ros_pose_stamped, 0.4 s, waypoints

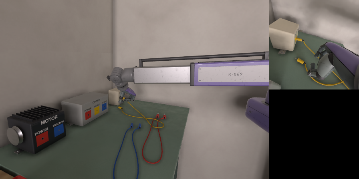R 732 -263 51, 20 -16 -97, -60 -80 1, 8, tips 18 28 104, 18 67 105, 6 37 87, -9 31 78, -18 33 70. Base. Camera 541 627 348, 14 -96 -22, -99 -16 3
pose: {position: {x: 0.7320, y: -0.2631, z: 0.0515}, orientation: {x: 0.941, y: -0.313, z: 0.123, w: 0.044}}
gripper: {position: 0.0084}
thumb: {thumb_x: 0.0177, thumb_y: 0.0285, thumb_z: 0.1039}
index: {index_x: 0.0180, index_y: 0.0671, index_z: 0.1048}
middle: {middle_x: 0.0062, middle_y: 0.0366, middle_z: 0.0870}
ring: {ring_x: -0.0087, ring_y: 0.0313, ring_z: 0.0780}
little: {little_x: -0.0185, little_y: 0.0325, little_z: 0.0699}
base: {forward: 0.0000, left: 0.0000, turn_left: 0.000}

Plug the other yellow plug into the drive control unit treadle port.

pose: {position: {x: 0.7627, y: -0.2844, z: 0.0041}, orientation: {x: 0.941, y: -0.313, z: 0.122, w: 0.040}}
gripper: {position: 0.0082}
thumb: {thumb_x: 0.0178, thumb_y: 0.0282, thumb_z: 0.1040}
middle: {middle_x: 0.0061, middle_y: 0.0368, middle_z: 0.0872}
ring: {ring_x: -0.0089, ring_y: 0.0314, ring_z: 0.0771}
little: {little_x: -0.0179, little_y: 0.0330, little_z: 0.0697}
base: {forward: -0.0001, left: 0.0000, turn_left: 0.000}
